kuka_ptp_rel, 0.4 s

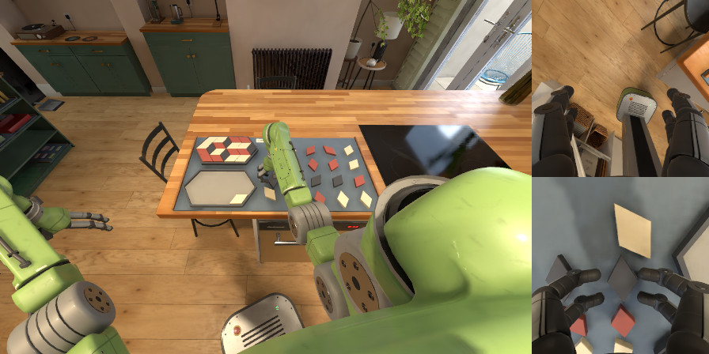R joints 9 2 56 47 130 134 55, 547 -275 30, 0 0 -100, 41 91 0, 46, tips 19 -31 131, 18 31 131, -18 31 131, -18 -31 130. L joints 23 0 84 31 65 -153 148, 507 381 153, 0 0 -100, 29 -96 0, 126, tips 18 74 147, 18 -74 147, -18 -74 147, -18 74 147. Torso joints 805. Base. Head -25 53. Camera 102 -31 714, 55 -25 -80, -42 -91 0

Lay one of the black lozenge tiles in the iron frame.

R: PTP_REL {A1 0.14, A2 1.17, A3 -2.87, A4 0.18, A5 2.45, A6 -3.08, A7 0.75}
R: GRIP(30.8)
R: SET_thumb({thumb_x 0.0, thumb_y 5.7, thumb_z 0.0})
R: SET_index({index_x 0.0, index_y -6.2, index_z 0.0})
R: SET_middle({middle_x 0.0, middle_y -7.3, middle_z 0.0})
R: SET_ring({ring_x 0.0, ring_y 7.2, ring_z 0.3})
L: PTP_REL {A1 0.04, A2 -0.15, A3 0.13, A4 0.06, A5 0.05, A6 -0.03, A7 0.00}
